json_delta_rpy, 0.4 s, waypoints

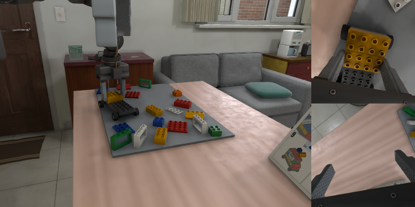R 455 -76 1161, 0 0 -100, 0 100 0, 110. L 344 404 889, 0 0 -100, 82 58 0, 62. Base. Camera 510 -375 1184, -1 92 -38, 100 2 2

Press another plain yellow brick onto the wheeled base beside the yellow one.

{"right": {"position": {"x": 1.9, "y": 2.2, "z": 0.3}, "rotation": {"roll": -0.1, "pitch": 0.1, "yaw": 0.0}}, "left": {"position": {"x": 0.2, "y": 0.2, "z": -0.3}, "grip": 0.69}, "base": {"forward": -0.1, "left": 0.0, "turn_left": 0.0}}
